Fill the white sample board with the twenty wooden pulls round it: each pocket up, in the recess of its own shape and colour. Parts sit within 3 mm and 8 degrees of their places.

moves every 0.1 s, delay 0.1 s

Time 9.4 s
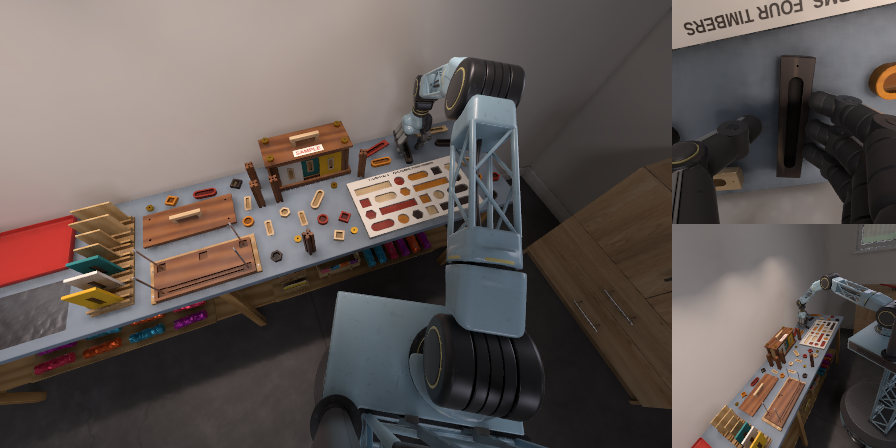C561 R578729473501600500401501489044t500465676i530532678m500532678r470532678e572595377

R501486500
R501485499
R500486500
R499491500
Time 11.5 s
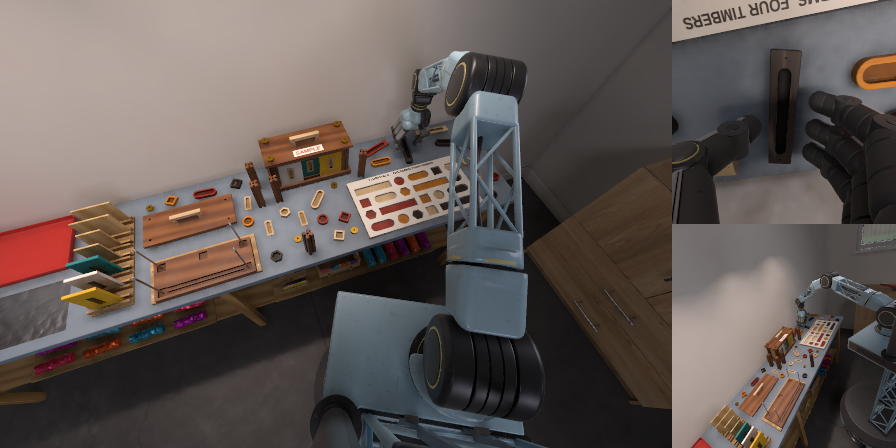C561 R575724474500600500401500489044t500465676i530532678m500532678r470532678e571592377

R501510501
R500508500
R500506500
hold
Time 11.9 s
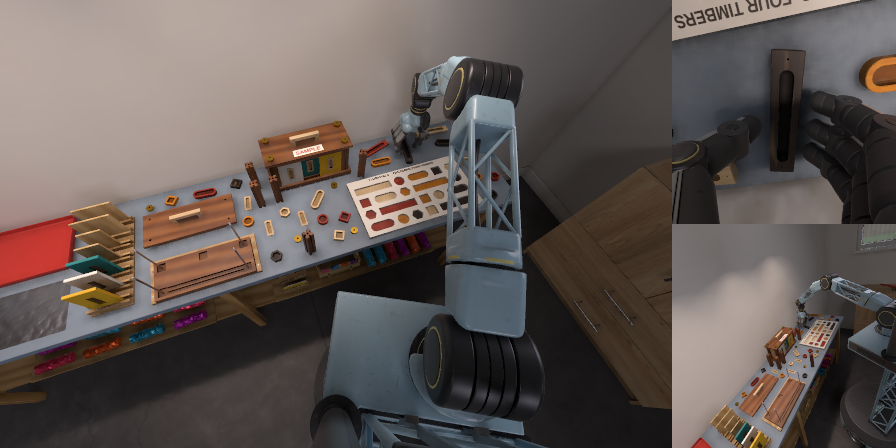C561 R576728474500600500401500490044t500465676i530532678m500532678r470532678e571595378

R500501500
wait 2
R500501500
R500502500
R500503500
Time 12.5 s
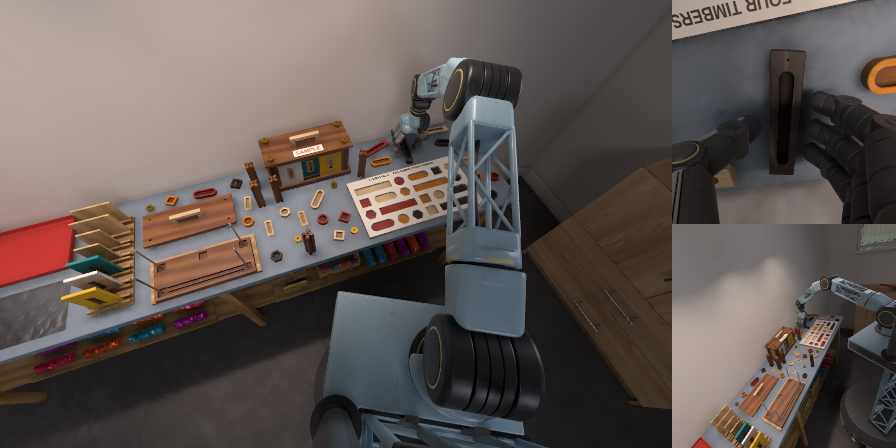C561 R575729474500600500401500489044t500465676i530532678m500532678r470532678e571596378

R500504500
R500504499
R500504500
R500503500
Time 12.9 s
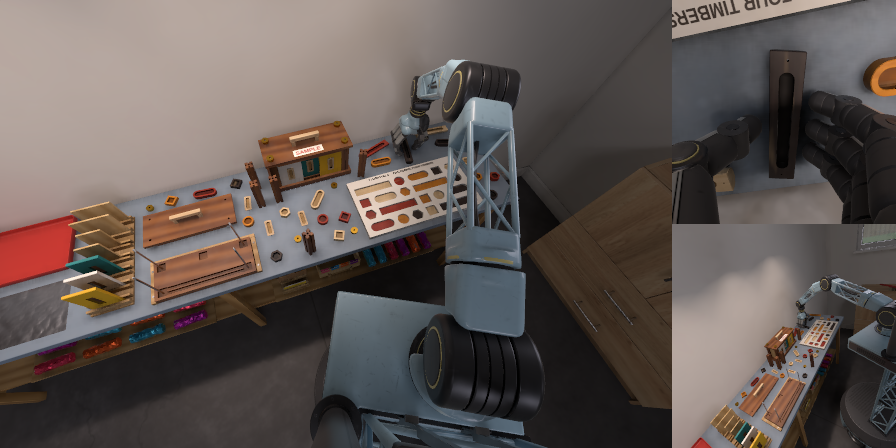C561 R575731474500600500401500489044t500465676i530532678m500532678r470532678e571597378

R500503500
R500503500
R500503500
R500504500
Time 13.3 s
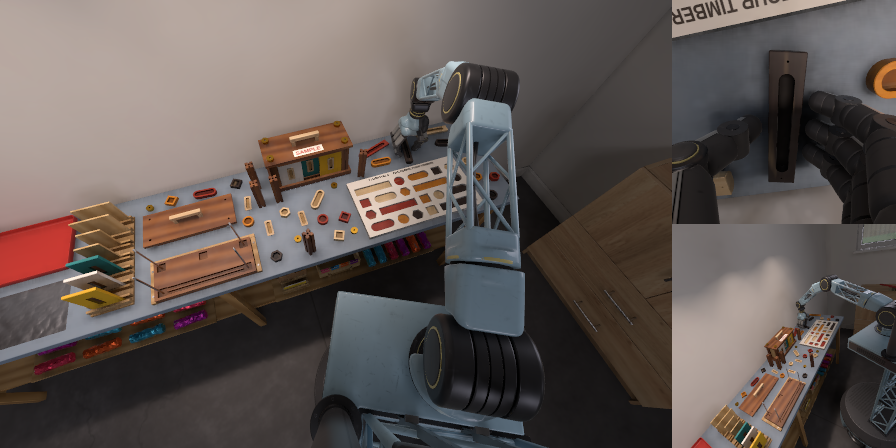C561 R575732474500600500401500489044t500465676i530532678m500532678r470532678e571598378

R500500500
hold
hold
hold
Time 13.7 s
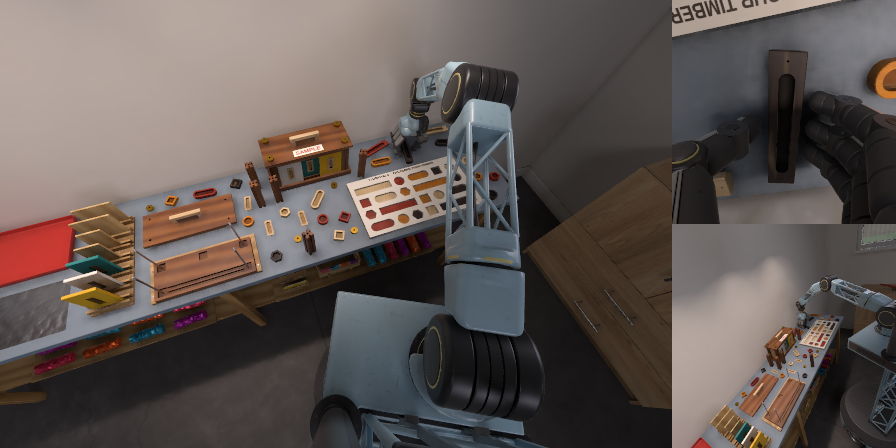C561 R575732474500600500401500489044t500465676i530532678m500532678r470532678e571598378

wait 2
Rt500501500i500499500m500499500r500499500
Rt500504500i500496500m500496500r500496500
hold
Rt500504500i500496500m500496500r500496500
Rt500504500i500496500m500496500r500496500
Rt500504500i500496500m500496500r500496500
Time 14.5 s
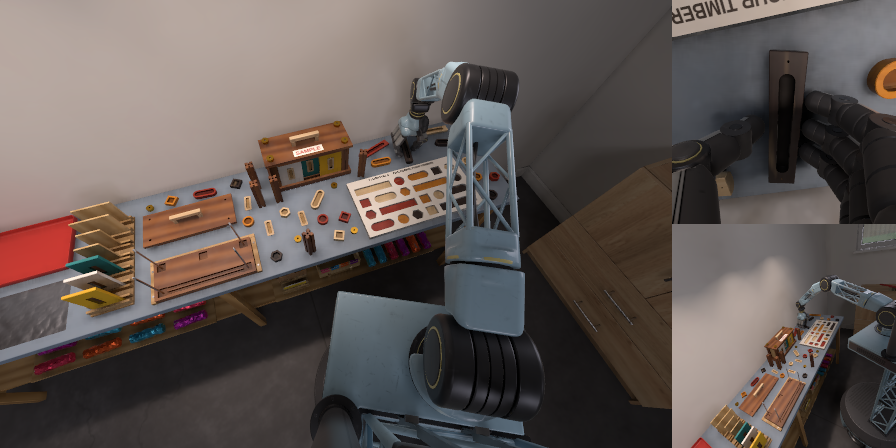C561 R575732474500600500401500489036t500469676i530528678m500528678r470528678e571598378

Rt500504500i500496500m500496500r500496500
Rt500504500i500496500m500496500r500496500
Rt500504500i500496500m500496500r500496500
Rt500499500i500499500m500499500r500499500
Rt500503499
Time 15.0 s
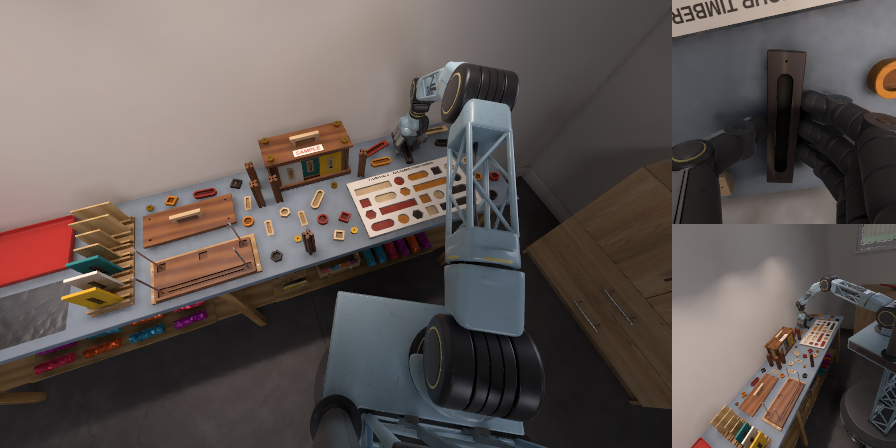C561 R575732474500600500401500489029t500471676i530524678m500524678r470524678e571598378

Rt500507498i500498499m500498499r500498499
R501499499t500511497i500496499m500496499r500496499
R501490499t500510497
R501480498500501500500i500495499m500495499r500495499
R505475491500505499500
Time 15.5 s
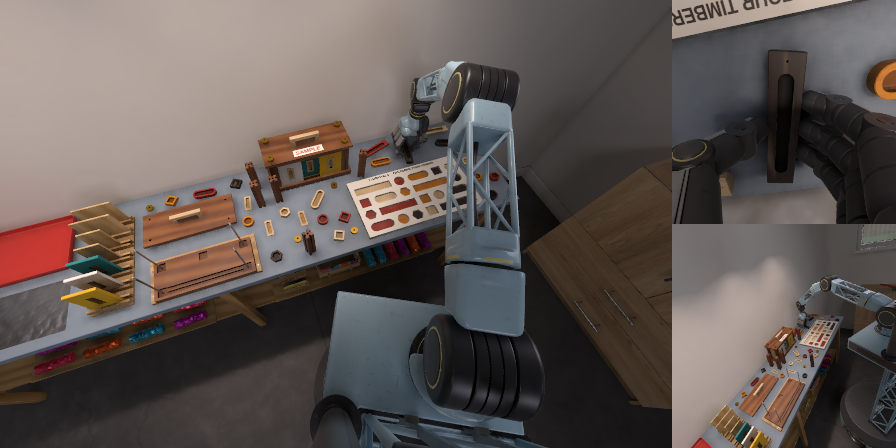C561 R576731474500600500401500489028t500473675i530524678m500524678r470524678e572597378

R512477479499511500500m500494498r500494498
R522479464499520500500
R531481451500527500500
R536484442500531500500
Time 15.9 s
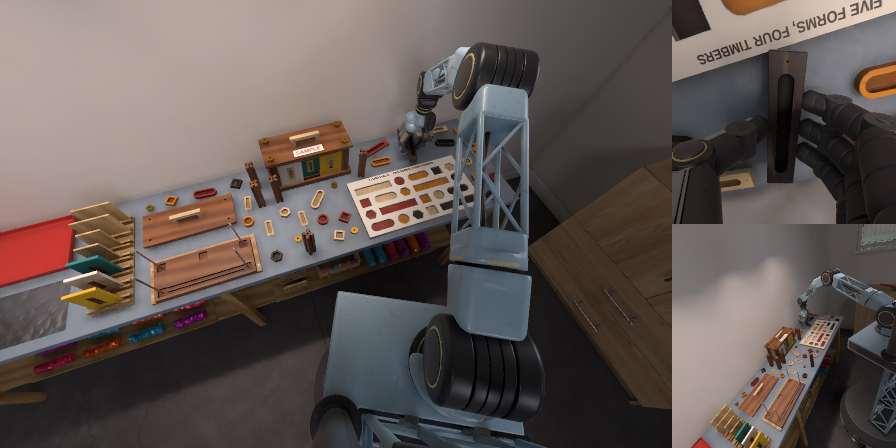C561 R580722466500600500400500504027t500473675i530524678m500524678r470524678e573584374

R536487440499532500500
R537492439499533500500
R538496438499534500500
R538500438499534500500e508473481
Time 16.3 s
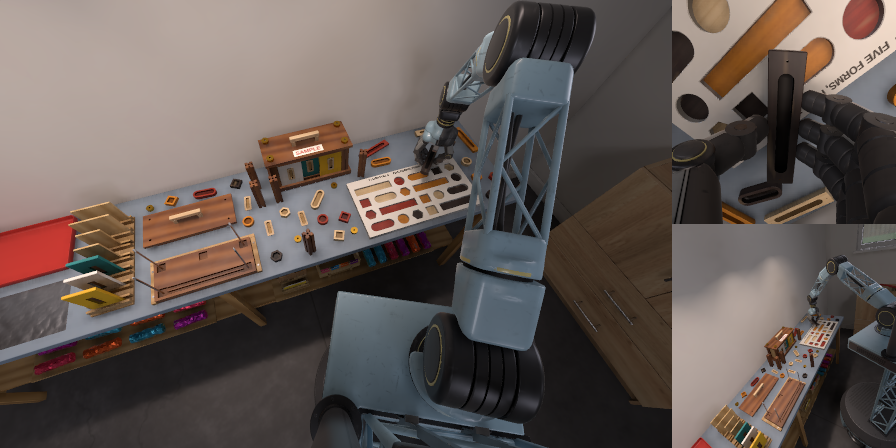C561 R595717443500600500411500546027t500473675i530524678m500524678r470524678e577564364

R538503439499533500500e508478484
R536507441499532500500e510484486
R534508444499530500500e513488488
R528510453499525500500e513494491
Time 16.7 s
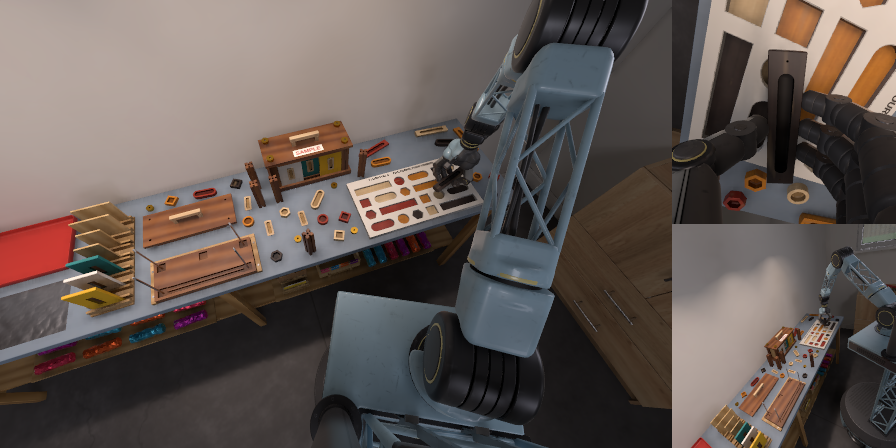C561 R610718419500600500442500581027t500473675i530524678m500524678r470524678e581555357

R520510466500518500500e511497495
R511512481500510500500
R505513492499504500500
R501510499
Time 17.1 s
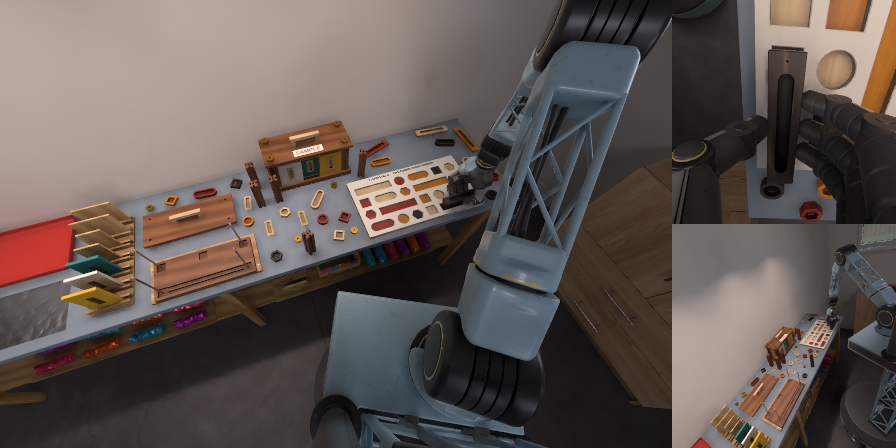C561 R619722404500600500466500594027t500473675i530524678m500524678r470524678e587553355

hold
hold
hold
hold
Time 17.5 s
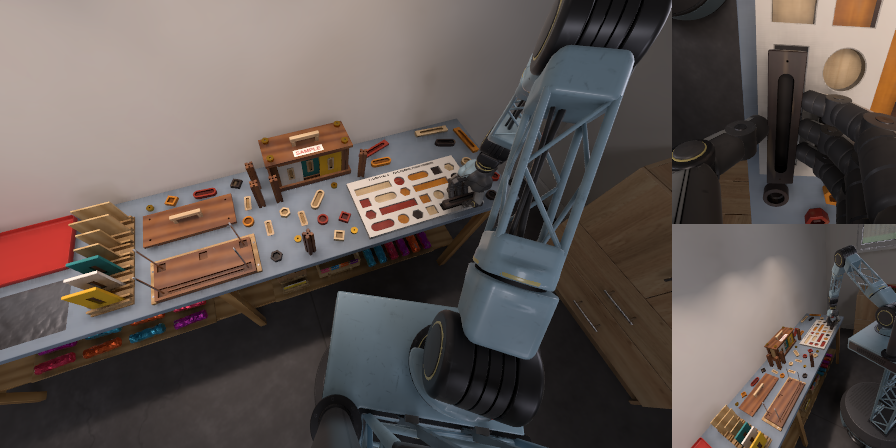C561 R619725404500600499467501594027t500473675i530524678m500524678r470524678e587555356

R497503502
R496506503
R496508503
R499506501
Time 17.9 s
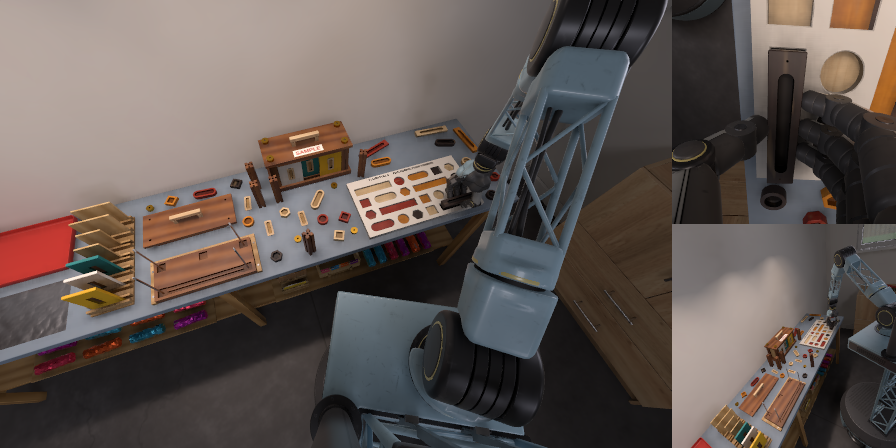C561 R618726405500600499467501594027t500473675i530524678m500524678r470524678e587556357

R500503500
hold
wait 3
R501499499500499500500
hold
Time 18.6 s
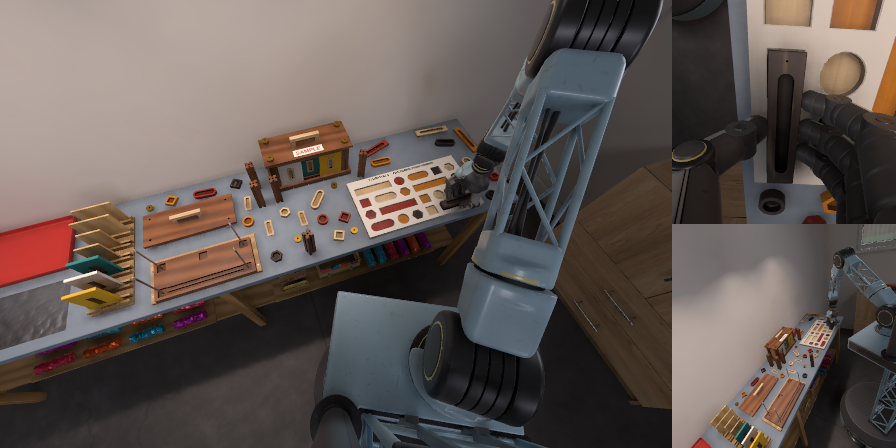C561 R618728405500600499467501594027t500473675i530524678m500524678r470524678e587557358

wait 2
Rt500507498m500496499r500497499
R500500500t500502500i500499500m500499500r500499500
Rt500499500i500501500m500501500r500501500
hold
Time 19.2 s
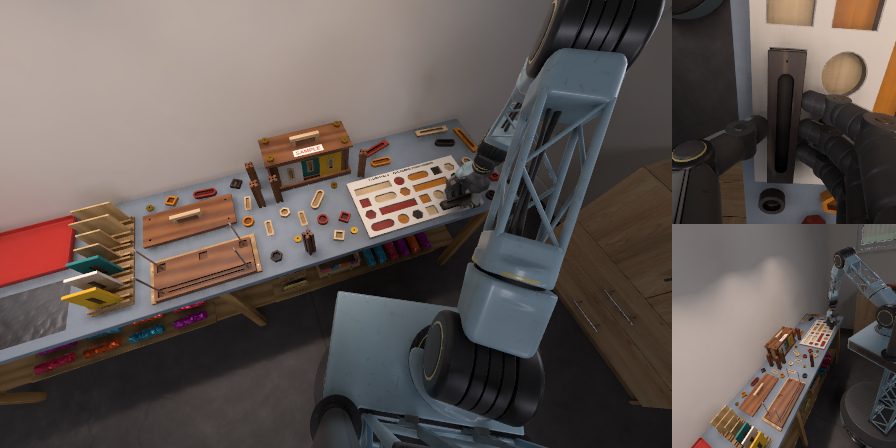C561 R618727405500600499466501594028t500473676i530524678m500524678r470524678e587557357

Rt500499500i500501500m500501500r500501500
Ri500501500m500501500r500501500
Rt500497500i500503500m500503500r500503500
hold
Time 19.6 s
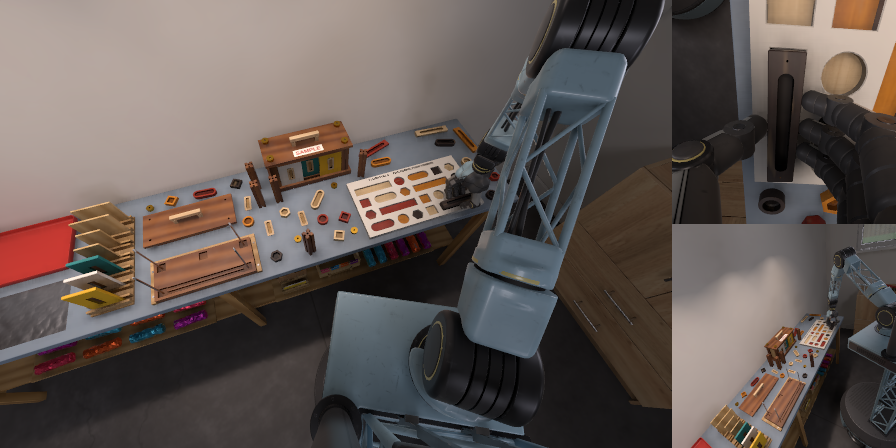C561 R618727405500600499466501594031t500471676i530526678m500525678r470525678e587557357

Ri500504500m500503500r500503500
Rt500499500m500502500r500502500
Rm500502500r500502500
R500495500t500498500i500503500m500503500r500503500
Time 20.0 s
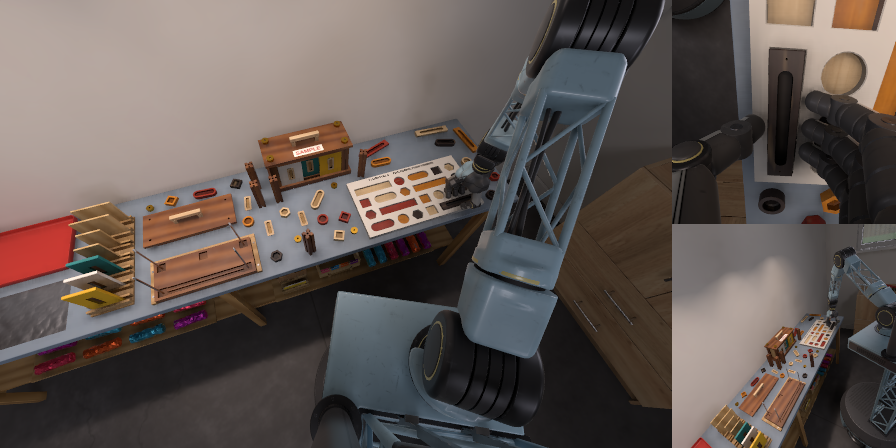C561 R618727405500600499466501594037t500468676i530529678m500529678r470529678e587557357

R501486500t500494500i500506500m500506500r500507500
R507481502500503500500t500492500i500508500m500508500r500508500
R516483504500507500500
R531488508500512500500
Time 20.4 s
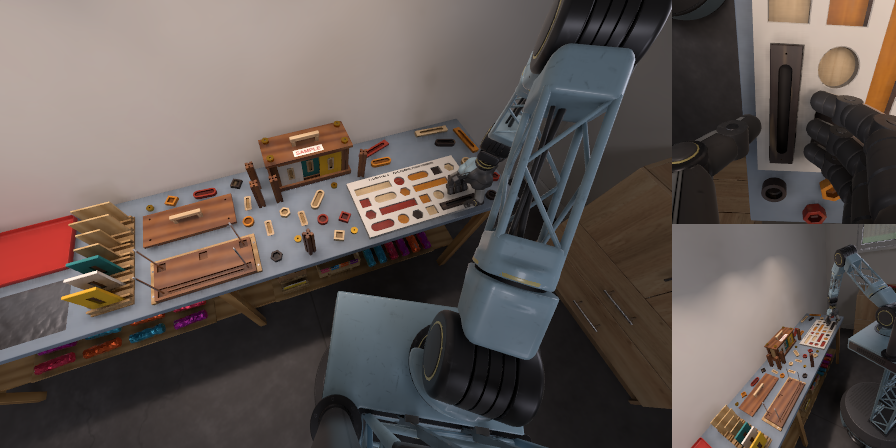C561 R620722405500600499468501595048t500463676i530535678m500535678r470535678e587554356

R546491512500517500500
R557495514501521500500
R560502515501523500500
R554506513500520500500
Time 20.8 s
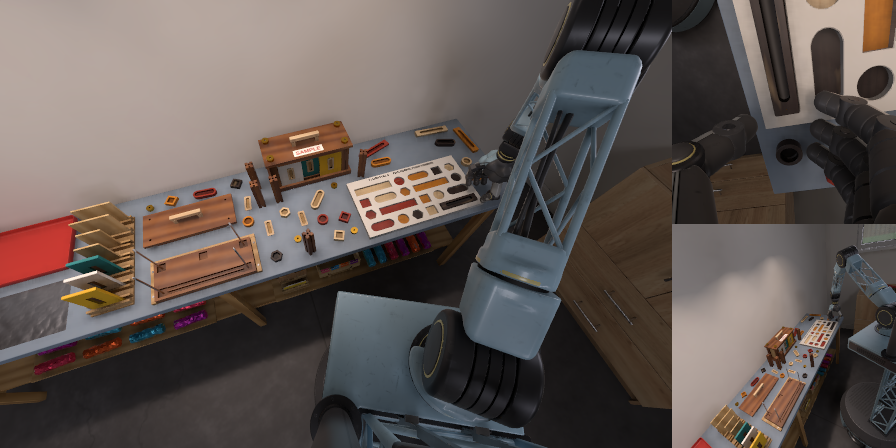C561 R638719410500600500492500600053t500461676i530538678m500537678r470537678e592557356

R542508511500516500500e514524509
R528509507501510499500
R514511504501506499500
R505510501
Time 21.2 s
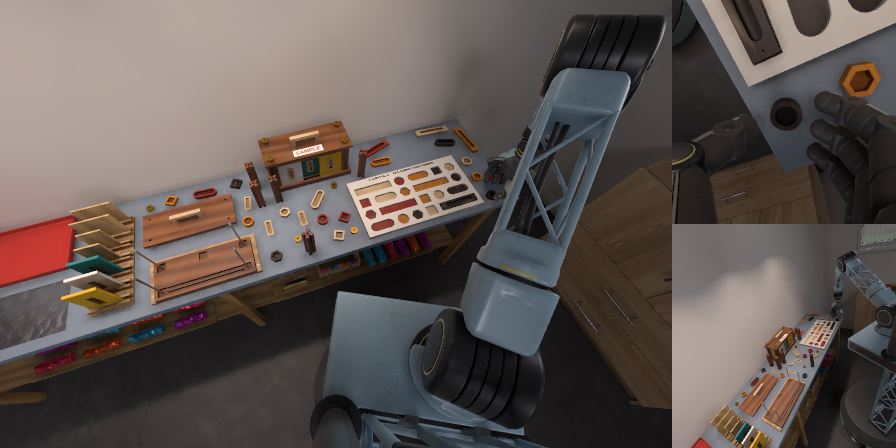C561 R654723414500600500513500599054t500460676i530538678m500537678r470537678e598567359

hold
hold
R500500500
hold
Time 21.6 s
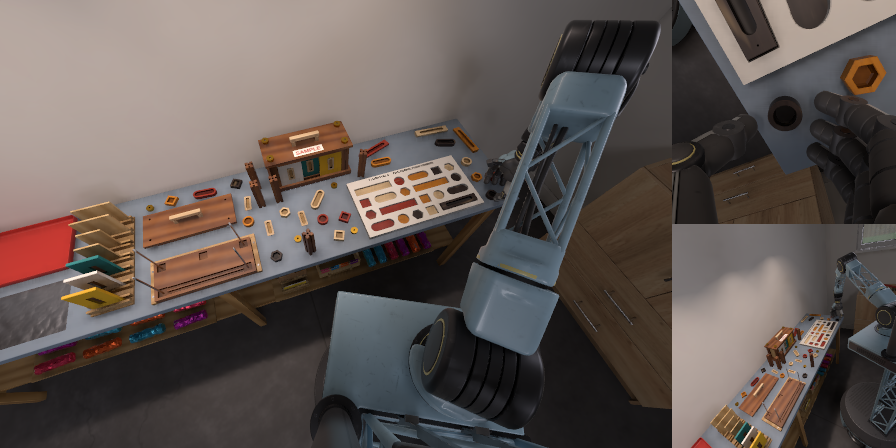C561 R654724415500600500514500599054t500460676i530538678m500537678r470537678e599569360

hold
hold
R499503500
R499506500
R500510500
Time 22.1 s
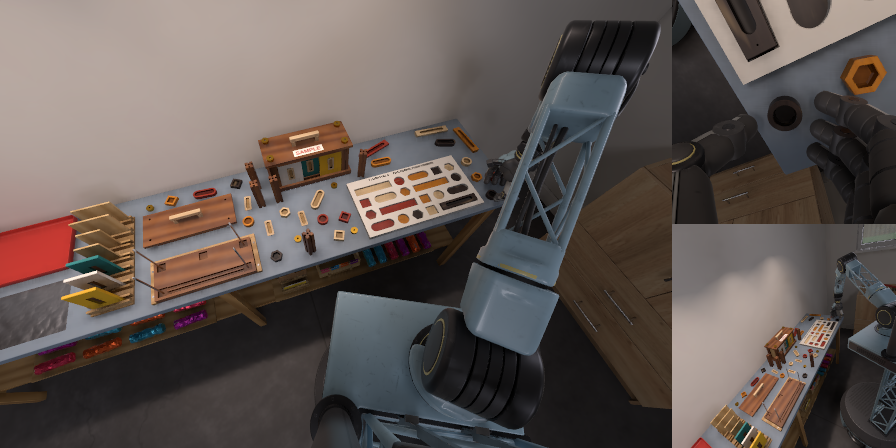C561 R654725415500600500514500599054t500460676i530538678m500537678r470537678e599569360

R500511500
R500512500
R499511500
R500508500
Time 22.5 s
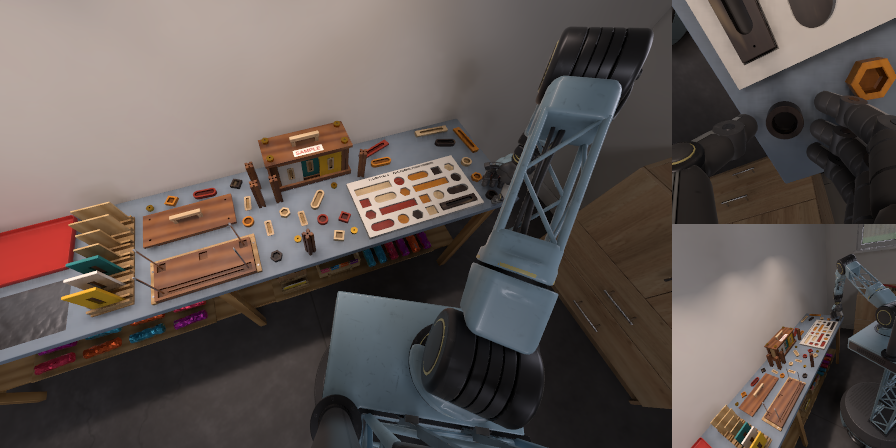C561 R654729415500600500514500599054t500460676i530538678m500537678r470537678e600572361

R500505500
R500502500
hold
hold
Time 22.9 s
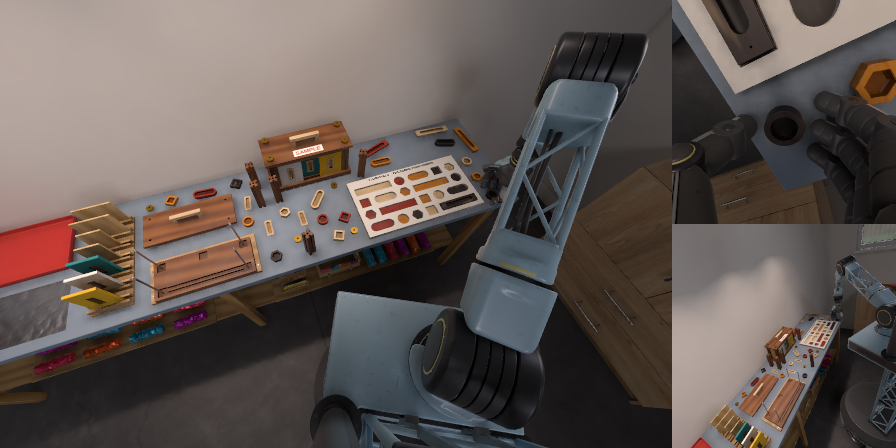C561 R654732415500600500514500599054t500460676i530538678m500537678r470537678e601574362

hold
Rt500504500i500496500m500496500r500496500
Rt500507500i500492500m500493500r500493500
R500500500t500510500i500489500m500490500r500490500
Rt500503500i500498500m500499500r500499500
Rt500506499i500497499m500497499r500497499
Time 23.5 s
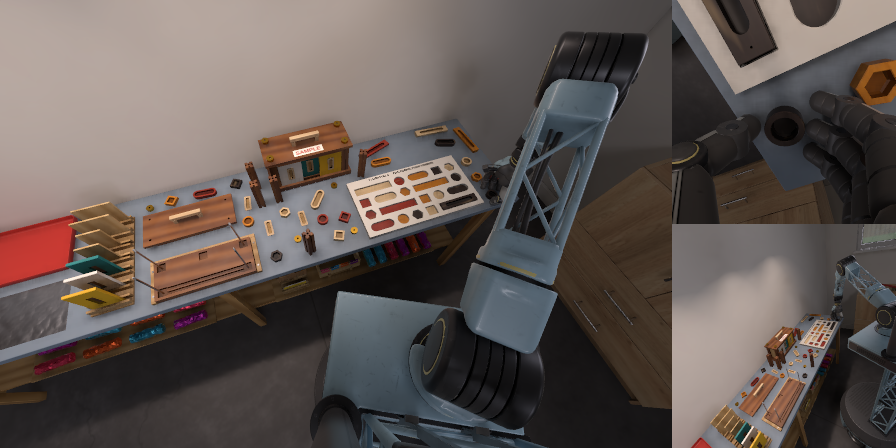C561 R654732415500600500514500599043t500466676i530532678m500532678r470532678e601574362

Rt500500499i500497500m500499500r500498500
Rt500501500i500498500m500499500r500499500
Rt500503499i500498500m500497500r500499500
Rt500507498i500498499m500496499r500498499
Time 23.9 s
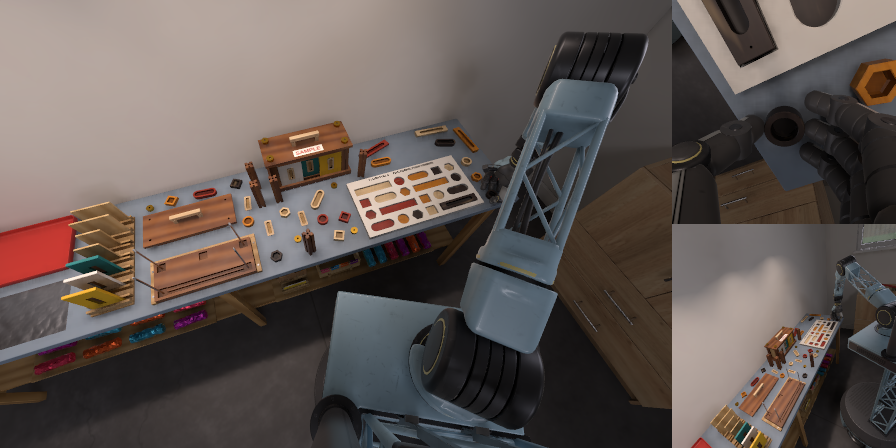C561 R654732415500600500514500599040t500468676i530528678m500531678r470529678e601574362

hold
R500495500t500506499i500497499m500495499r500497500
R500485500
R494478504m500494499r500499500
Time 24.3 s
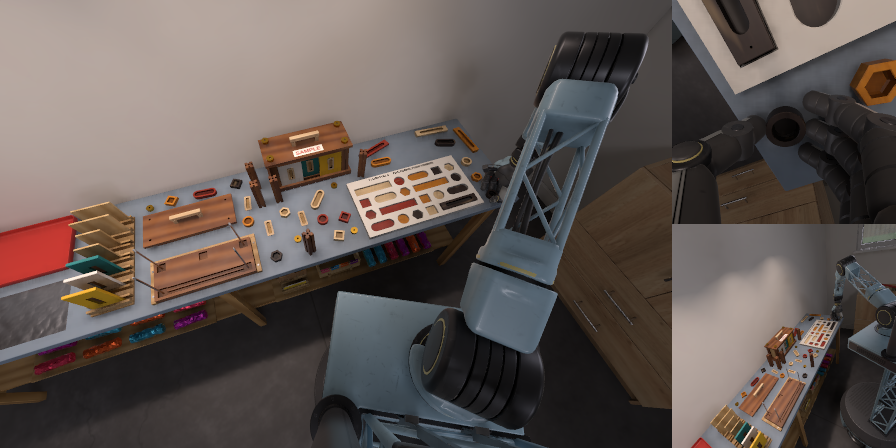C561 R654731415500600500514500599038t500471675i530526677m500531678r470527677e601574362

R484477510m500493498r500499500
R471481520500501501500t500505499i500499500m500492498
R459485527500502501500r500499500
R450490533500503500500
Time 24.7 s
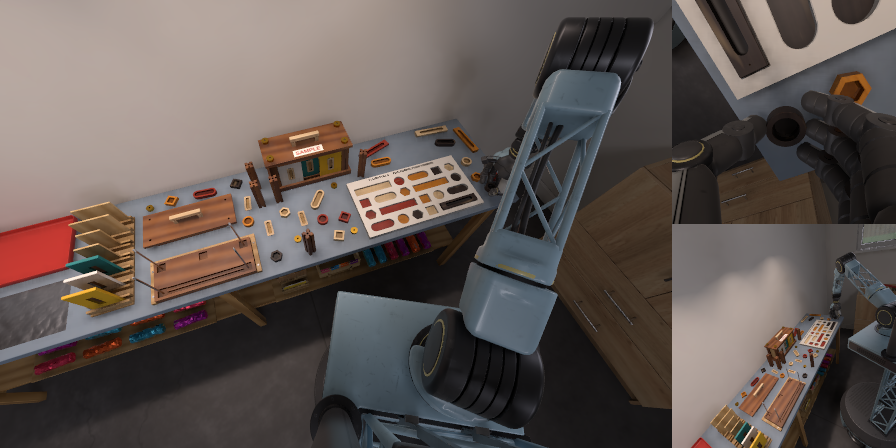C561 R648723418500600500514500599037t500471675i530525677m500531678r470526677e596568361

R447494535e458503515
R452500531499502500500
R463505524500502500500
R478509514
